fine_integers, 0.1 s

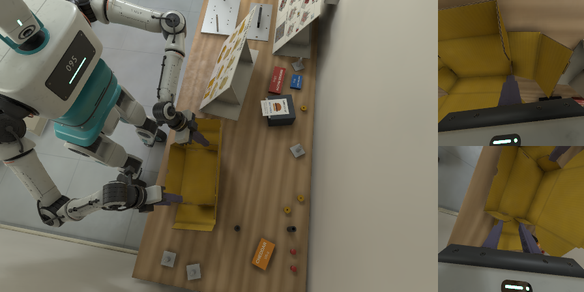R 514 -265 914, 40 18 -90, 79 42 44, 45. L 541 -1 862, 48 2 -87, -25 96 -11, 0. Base. Camera 738 -308 1815, -14 31 -94, 95 31 -4
51360,-26467,91370,14697,24196,5418,4465,54137,-73,86214,-3650,26118,-601,0,0,0,0

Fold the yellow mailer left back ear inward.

50717,-27237,91053,16744,23112,5897,4465,54167,-48,85953,-3669,26165,-555,24,-1,-2,-1
